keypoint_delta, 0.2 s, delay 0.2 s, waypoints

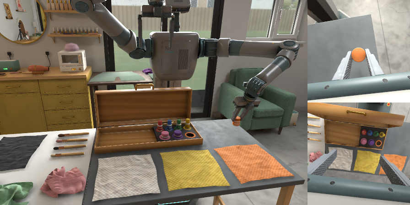R 10 89 984, 0 100 0, 99 0 16, 128. L 497 514 1091, -7 91 42, 99 0 16, 39. Base. Camera 600, 0 36 93, 100 -1 0

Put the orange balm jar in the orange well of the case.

R499500500500500500500500500 L494489497493500498509500501 B500500500
